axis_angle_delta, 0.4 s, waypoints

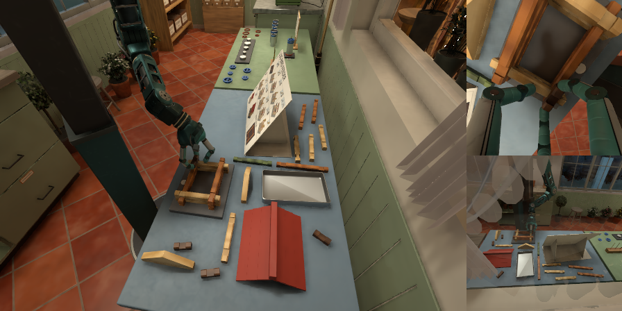R 131 -129 70, 4 -13 -99, -71 70 -12, 47, tips 0 -25 149, 30 17 152, -31 18 152. Base. Camera -83 -674 666, 39 58 -71, 82 -58 -3

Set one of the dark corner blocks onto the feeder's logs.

position: 0.0 0.0 -0.1; rotation: -0.88 -0.34 -0.34 0.2; gripper: 5.9; thumb: 0.0 -1.5 0.4; index: 0.4 0.2 0.1; middle: -0.4 0.2 0.1
base: 0.0 0.0 0.0
